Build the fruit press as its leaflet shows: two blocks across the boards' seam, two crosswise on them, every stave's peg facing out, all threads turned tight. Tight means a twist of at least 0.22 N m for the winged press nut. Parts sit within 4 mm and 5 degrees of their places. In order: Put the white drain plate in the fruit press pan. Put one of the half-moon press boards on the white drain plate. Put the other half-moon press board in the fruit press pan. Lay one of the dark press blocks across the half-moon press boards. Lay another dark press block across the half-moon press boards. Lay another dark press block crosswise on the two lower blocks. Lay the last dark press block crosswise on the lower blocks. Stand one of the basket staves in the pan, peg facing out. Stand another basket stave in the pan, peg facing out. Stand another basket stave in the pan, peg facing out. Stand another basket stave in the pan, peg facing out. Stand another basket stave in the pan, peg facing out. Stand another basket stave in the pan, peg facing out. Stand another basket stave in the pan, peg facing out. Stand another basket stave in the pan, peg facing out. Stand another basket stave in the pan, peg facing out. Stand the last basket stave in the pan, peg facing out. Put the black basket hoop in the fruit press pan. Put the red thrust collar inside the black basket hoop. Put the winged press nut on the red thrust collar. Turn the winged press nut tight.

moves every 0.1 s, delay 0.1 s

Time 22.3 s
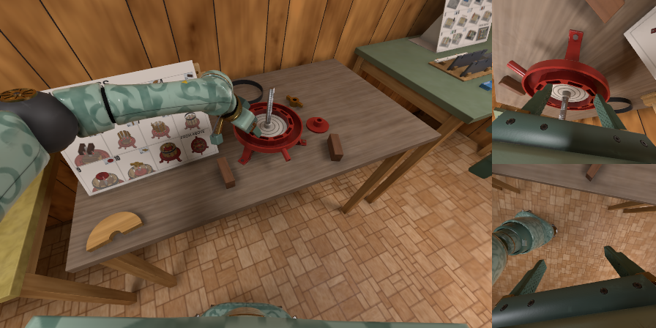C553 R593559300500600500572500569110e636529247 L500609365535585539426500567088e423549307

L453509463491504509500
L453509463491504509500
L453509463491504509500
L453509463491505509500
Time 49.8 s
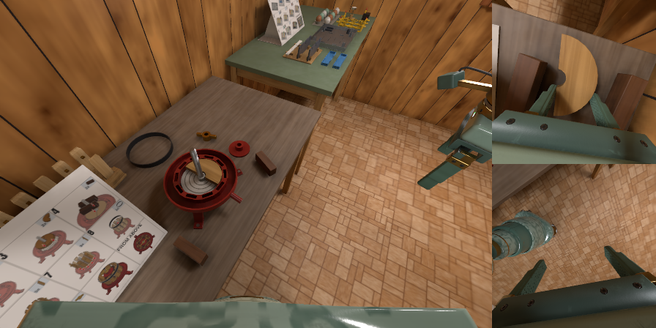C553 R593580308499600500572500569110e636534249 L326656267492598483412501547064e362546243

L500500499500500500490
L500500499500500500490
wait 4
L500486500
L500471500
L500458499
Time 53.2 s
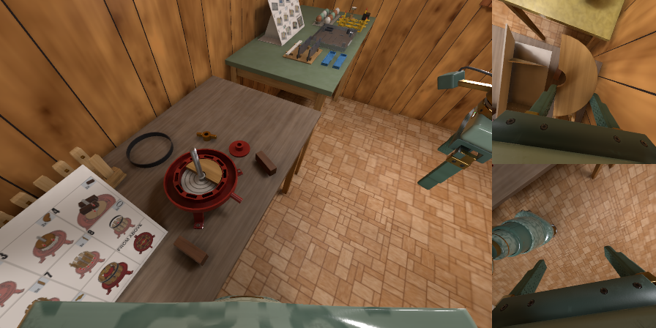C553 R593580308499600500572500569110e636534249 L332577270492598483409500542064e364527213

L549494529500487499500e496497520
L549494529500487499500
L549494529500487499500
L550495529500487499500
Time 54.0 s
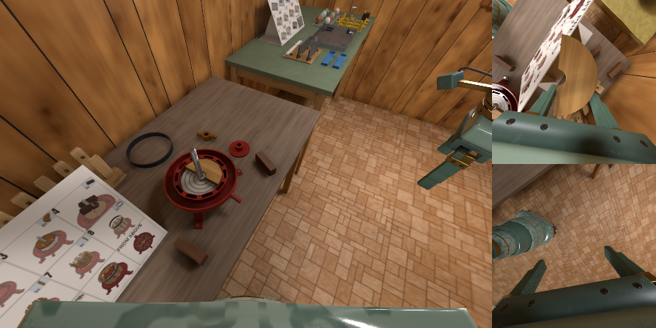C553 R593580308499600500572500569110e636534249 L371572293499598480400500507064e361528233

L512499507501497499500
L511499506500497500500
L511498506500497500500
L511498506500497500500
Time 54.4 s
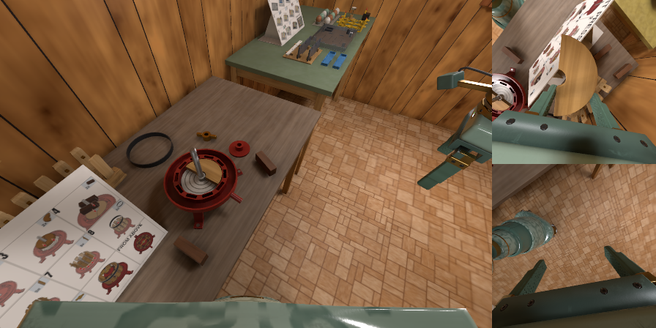C553 R593580308499600500572500569110e636534250 L378572297501598481400501501064e361533239

L512499506500497499500
L511499506500497499500
L512498507500497500500
L515497509500496500500
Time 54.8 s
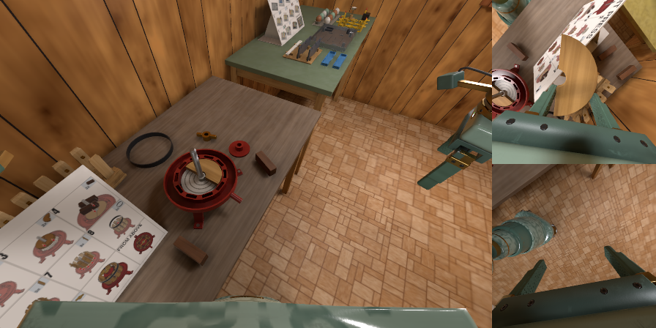C553 R593580308499600500572500569110e636534249 L382571300502598481400502497064e361537243

L518497511500496500500
L519497511499495500500
Re501500500 L519497511500495500500e503492515
L522497513500494500500e503494517
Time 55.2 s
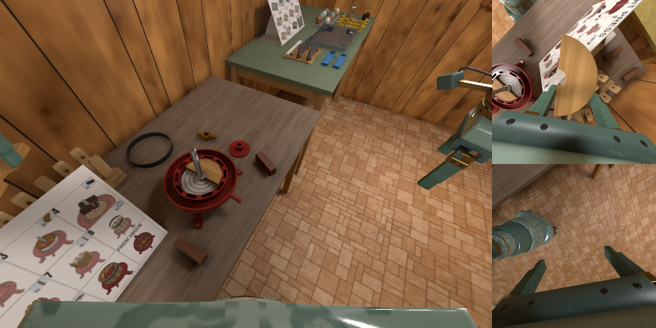C553 R593580308499600500572500569110e636534249 L389571304503598481400501491064e362537249

L533497519500491499500e507493527
L543498525500488499500e512496536
L548502529501487500500
L549509528501485500500
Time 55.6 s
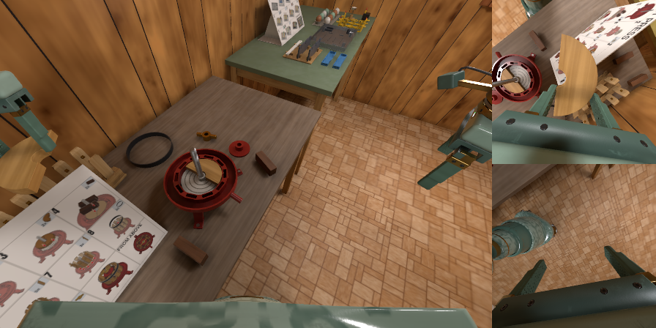C553 R593580308499600500572500569110e636534249 L402570311506598481402502478064e366534260

L547517526501484499500
L543525525501484498500
L538534523501484498500
L534540520501484499500
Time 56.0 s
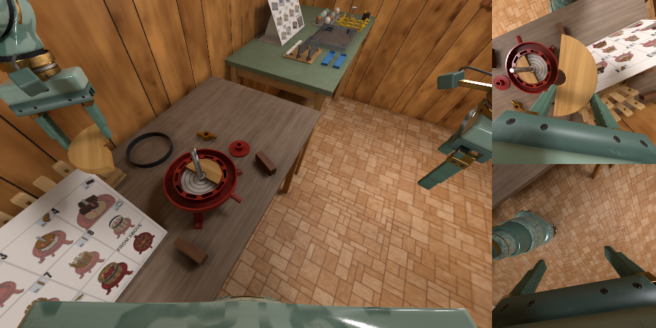C553 R593580308499600500572500569110e636534249 L421576322510598483410501457064e373536275

L528546516501485499500
L523549513501486499500e512530511
L519552510501486499500e510532506
L516553509501487499500e511531505
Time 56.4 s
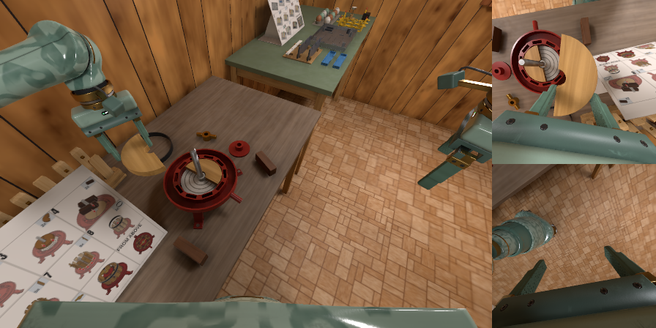C553 R593580307499600500572500569110e636534249 L433594330513598486421502439064e379546283

L515554509501487499500e512530504
L516553509501487500500
L519549508501489500500
L521542507501492499500
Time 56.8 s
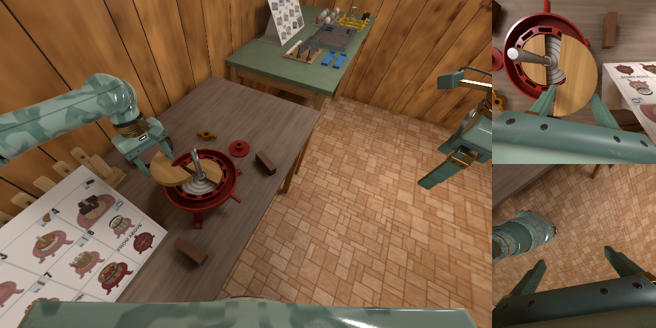C553 R593580308499600500572500569110e636534249 L440616334516598489434502425064e385558285

L521532506501495499500
L519521504
L511511502
L504503500
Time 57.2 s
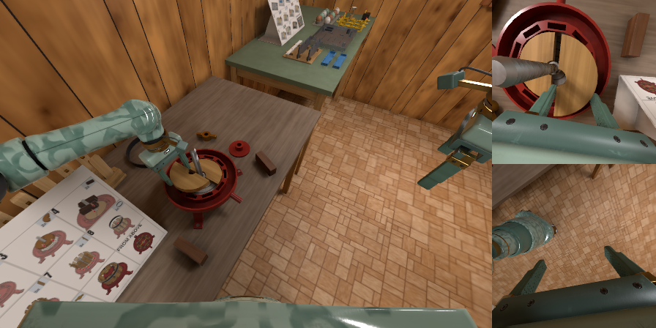C553 R593580307499600500572500569110e636534249 L448630337517598490440503420064e392565288

L500500499
hold
hold
L501500500
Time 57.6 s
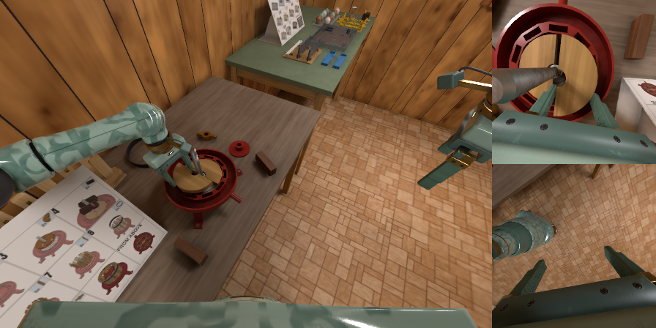C553 R593580308499600500572500569110e636534249 L450631337517598491440503420064e393566289

L505502502
L509505503499499499500
L508506502
L504505501
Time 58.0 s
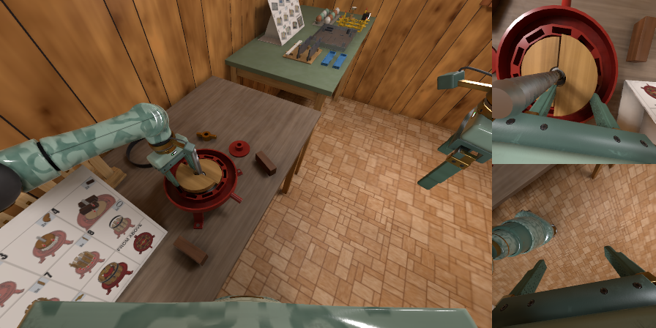C553 R593580308499600500572500569110e636534249 L452633338518598490441503419064e394567290

L501506500
L500508499
hold
hold
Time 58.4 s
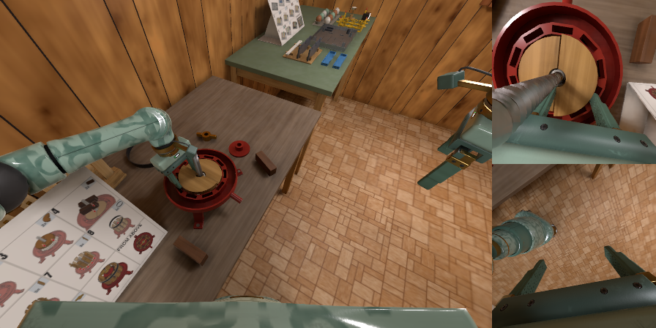C553 R593580308499600500572500569110e636534249 L452636338518598490441503419064e396569290

L500501500
hold
L500501500500500500511
hold
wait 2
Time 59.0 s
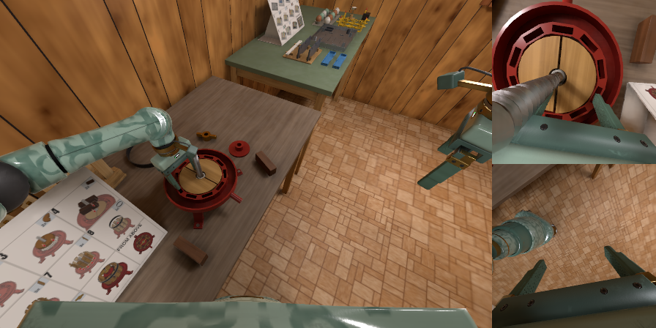C553 R593580308499600500572500569110e636534249 L452636338518598490441502419075e396569290

hold
hold
L494487499
L489473498
L484458497
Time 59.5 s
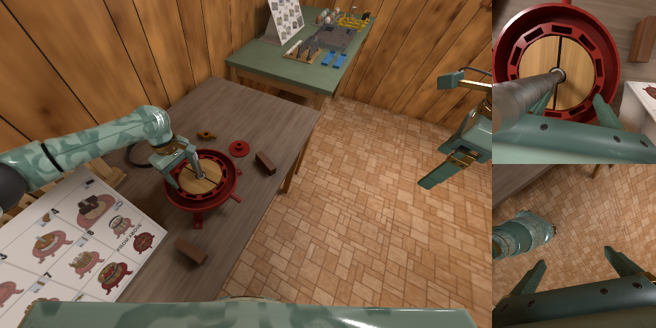C553 R593580307499600500572500569110e636534249 L451632338518598490441502419075e395568290

L484451496
L490446498
L497445499500500500535
L500443500
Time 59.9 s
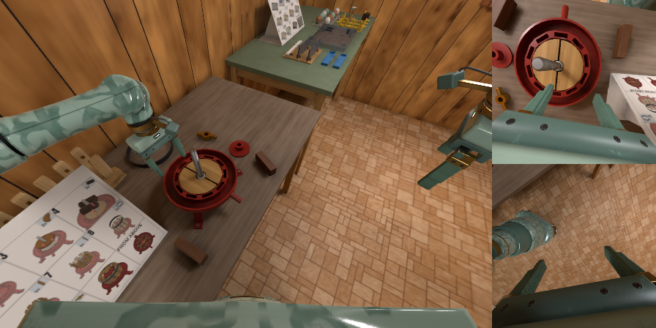C553 R593580308499600500572500569110e636534249 L446613337518598491441503419076e388558289

L500443500
L500443500
L500445499
L500454499
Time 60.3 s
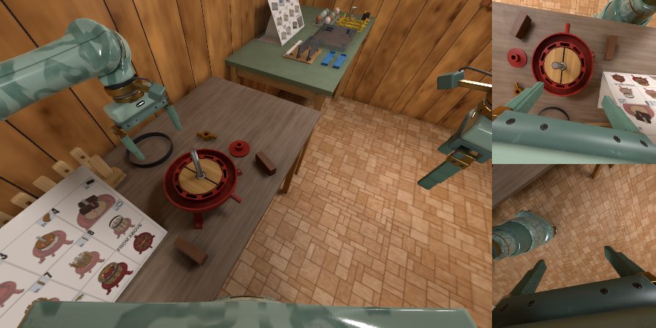C553 R593580308499600500572500569110e636534249 L446590337518598491441503419110e386545290

L500466500
L500481500
hold
hold
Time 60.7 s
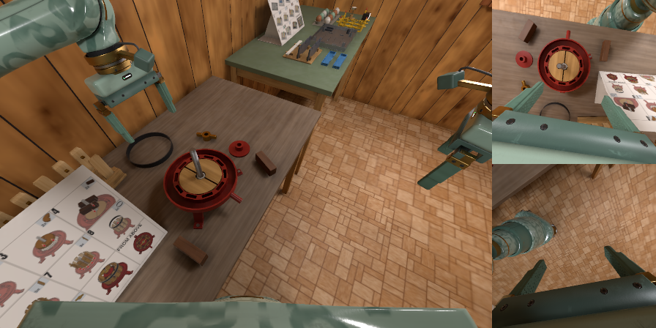C553 R593580308499600500572500569110e636534249 L446578337518598491441503419110e387537291

hold
L501500499
L502500498499501500500
L505500497499502500500e502494502
L508499497499503499500e503484502
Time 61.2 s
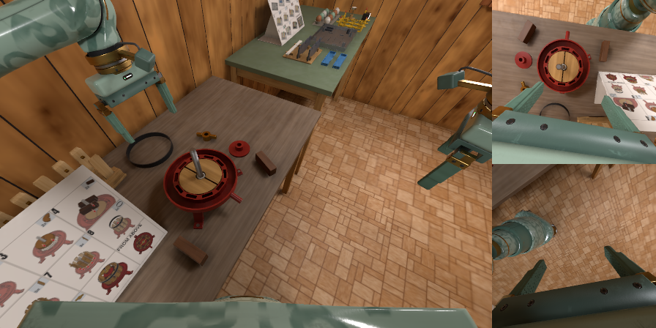C553 R593580308499600500572500569110e636534249 L447578336518598489440502420110e387537291

L509499496499503499500e503476501
L507499497499502500500e504470500
Le503469499
L498499500e503468495
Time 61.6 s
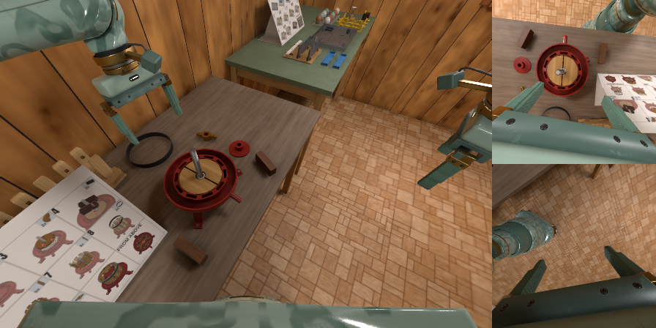C553 R593580308499600500572500569110e636534249 L450578335518598487438501422110e388528292

L494500502501498500500e502469493
L492498503502497500500e501473492
L491498504502497500500e501479493
L492499503501498500500e501486495
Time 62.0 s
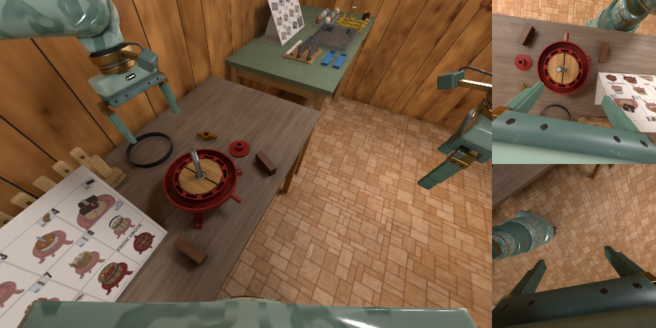C553 R593580308499600500572500569110e636534249 L448578336518598489440502420110e389516290

Le501492497
hold
L500499499
hold
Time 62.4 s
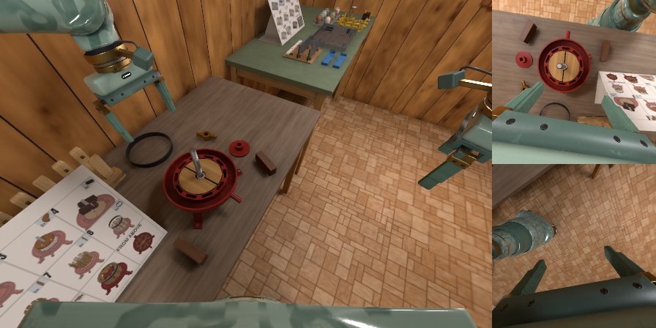C553 R593580307499600500572500569110e636534249 L446578337518598490441503419110e390511288

hold
hold
L503512490500508500500
L506525480501517500500
L508537471501524501500
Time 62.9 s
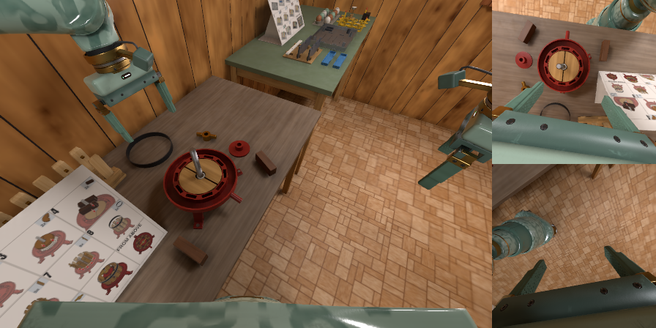C553 R593580307499600500572500569110e636534249 L446579335518598489438503422110e389512288

L509541467500528501500
L510544464500529501500
L510544464500530501500
L510544464501530501500
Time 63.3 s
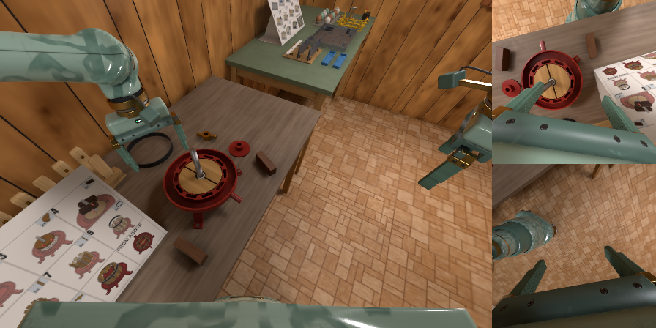C553 R593580307499600500572500569110e636534249 L450596322512598484413502450110e388520290

L510544465501530501500
L511544465501529501500
L510544466501529501500
L510544466501529501500
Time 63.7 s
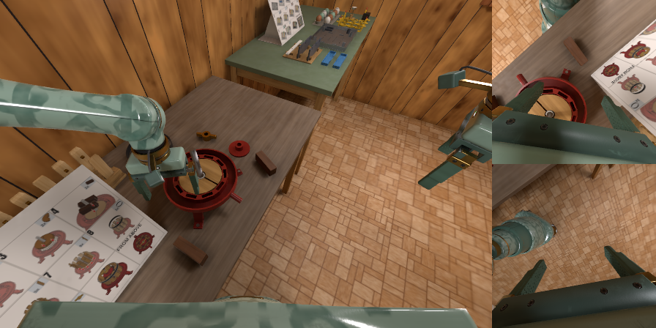C553 R593580307499600500572500569110e636534249 L454614308503598483400501491110e391531294

L510543466501530500500
L511543466501530500500
L510542468501527500500
L507537476501520500500
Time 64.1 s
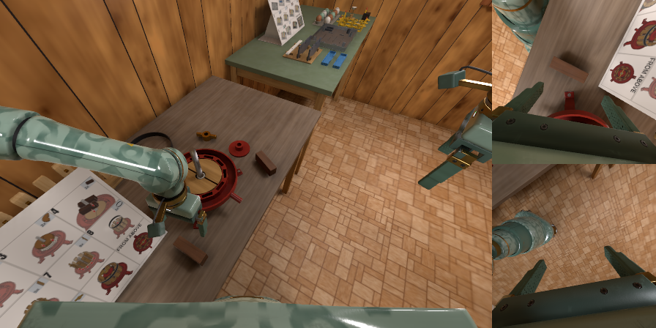C553 R593580307499600500572500569110e636534249 L458633294495599484406501534110e398544299

L504529487501511500500
L501517495
L500506498500501499500
hold
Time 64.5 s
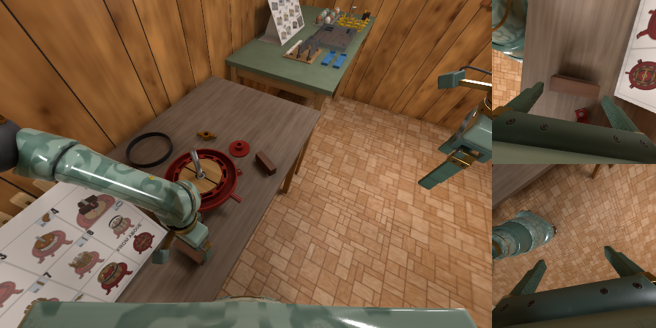C553 R593580307499600500572500569110e636534249 L460645287492599486414500552110e403554300

hold
L498506499501499501500
L497513497501498501500
L497517497
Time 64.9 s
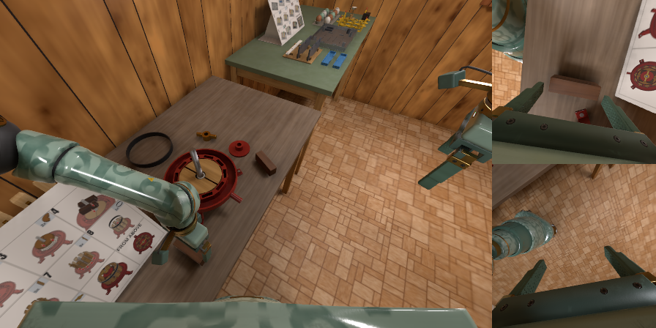C553 R593580307499600500572500569110e636534249 L460646287492599487414500552110e403554300

L499515498
L500508500
L500502500
hold
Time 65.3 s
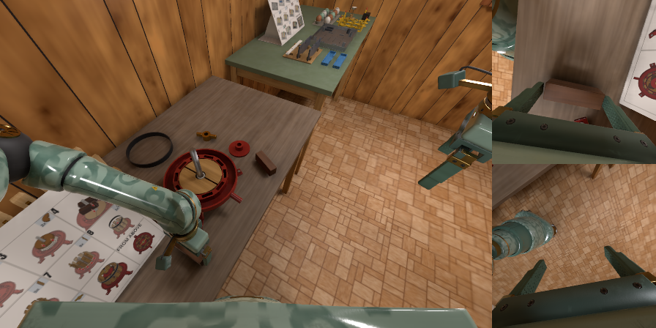C553 R593580307499600500572500569110e636534249 L460652286492599487414500550110e403558299

L500500500500500500460
L500500500500500500460
L500500500500500500460
L500500500500500500490
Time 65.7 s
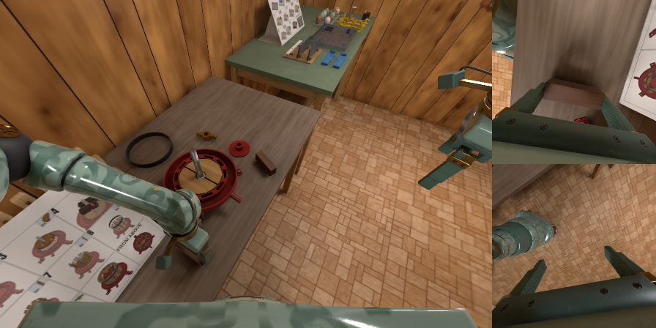C553 R593580307499600500572500569110e636534249 L459652286492599487414500550099e403558299

L500500499500500500490
L500500499500500500490
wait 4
L500486501500502500500
L501472503500507500500
L502459507500518500500
L504453511500528500500
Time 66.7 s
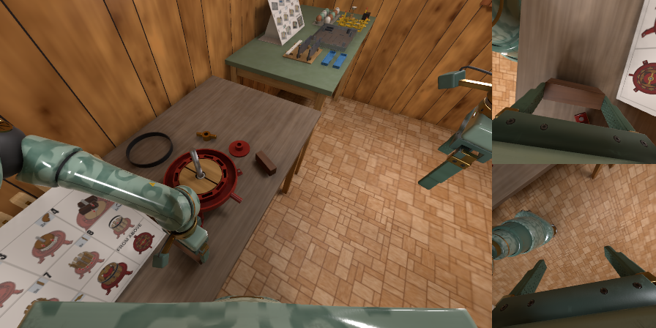C553 R593580307499600500572500569110e636534249 L460646287492599488416500554099e403555300

L506452517500535501500
L508456523500539501500
L511466532500540501500
L514477539500540500500
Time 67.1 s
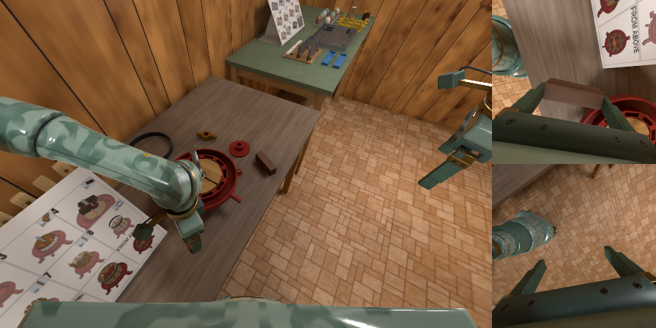C553 R593580307499600500572500569110e636534249 L462628294488599493449500586099e405540303

L516488545500539500500
L518495549501538500500
L519499550501537500500
L518500550501536500500
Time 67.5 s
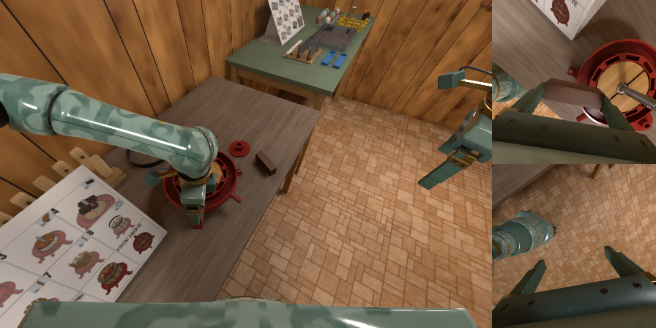C553 R593580307499600500572500569110e636534249 L468622311486599500503501600099e410537306

L511504547500532500500
L503509542500526499500
L495513531501516499500
L490513520
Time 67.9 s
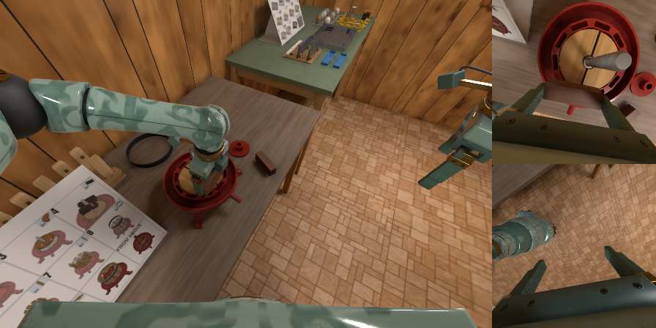C553 R593580307499600500572500569110e635534249 L473624331488599505547501588099e416543307

L491508510
L496503503501500500500
hold
L500500499
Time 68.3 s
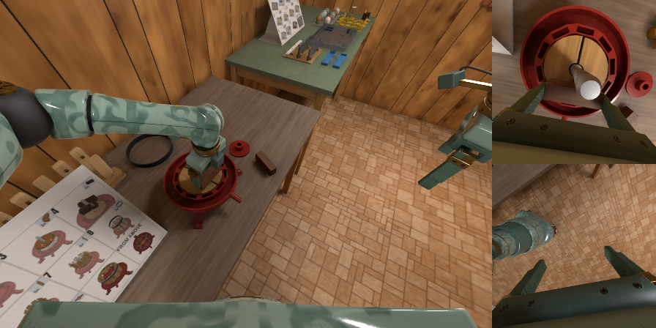C553 R593580307499600500572500569110e636534249 L471627336489599507552500585099e415546307

L499500500
L495504501
L491508503500500501500
L493509502
